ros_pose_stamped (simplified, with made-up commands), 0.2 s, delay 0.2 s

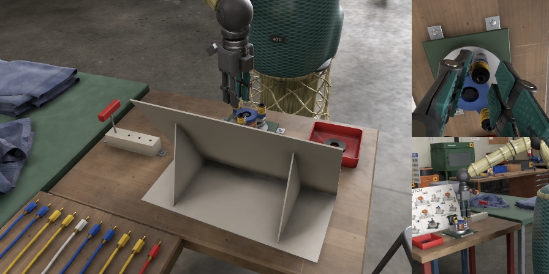R 722 8 116, 0 0 -100, -89 45 0, 30. Camera 1534 290 658, -71 -34 -62, -38 92 -7
pose: {position: {x: 0.7221, y: 0.0080, z: 0.1161}, orientation: {x: 0.524, y: -0.852, z: 0.000, w: 0.000}}
gripper: {position: 0.0304}

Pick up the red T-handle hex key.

pose: {position: {x: 0.7424, y: -0.0287, z: 0.1437}, orientation: {x: 0.704, y: -0.710, z: 0.000, w: 0.000}}
gripper: {position: 0.0704}
